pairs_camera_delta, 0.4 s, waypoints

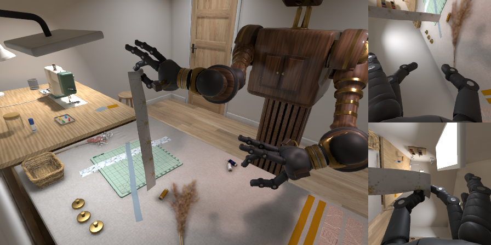R -141 -162 637, -91 -23 34, -3 -79 -61, 0, tips 0 -9 145, 23 78 145, 0 6 149, -23 78 145. L 188 141 566, -87 34 35, 45 83 32, 50, tips 0 35 145, 23 -102 129, 0 -33 147, -23 -103 129. Camera 687, 3 -89 -46

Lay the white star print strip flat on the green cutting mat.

R: position x=-15 y=+27 z=+32 rotation rx=+2.3 ry=-5.0 rz=+11.6 grip=+1 thumb thumb_x=+0 thumb_y=+12 thumb_z=-5 index index_x=+0 index_y=+0 index_z=+0 middle middle_x=+0 middle_y=-21 middle_z=-11 ring ring_x=+0 ring_y=+0 ring_z=+0 | L: position x=+47 y=+16 z=+10 rotation rx=+1.1 ry=-5.4 rz=-9.9 grip=+1 thumb thumb_x=+0 thumb_y=+0 thumb_z=+0 index index_x=+0 index_y=+0 index_z=+0 middle middle_x=+0 middle_y=+0 middle_z=+0 ring ring_x=+0 ring_y=+1 ring_z=+1
